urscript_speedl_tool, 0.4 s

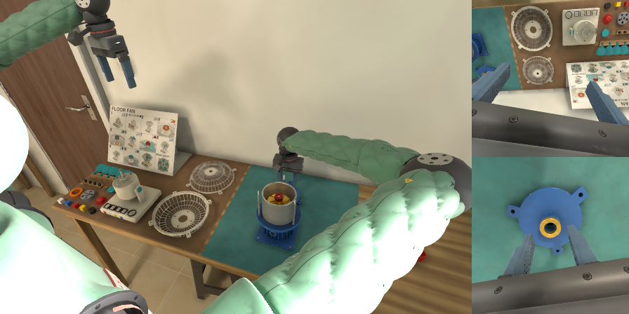R 150 718 784, 0 100 0, -92 0 38, 48. L -359 237 740, 0 100 0, -78 0 63, 110. Base. Camera 1571, -5 59 81, 100 8 0

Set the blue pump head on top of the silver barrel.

speedl(in_tool([-0.001, 0.001, 0.077, 0.00, 0.00, 0.00]), a=5) # right
rq_move(144) # right
speedl(in_tool([0.000, 0.000, 0.000, 0.00, 0.00, 0.00]), a=5) # left
rq_move(0) # left
set_base([0.000, 0.000, 0.000])
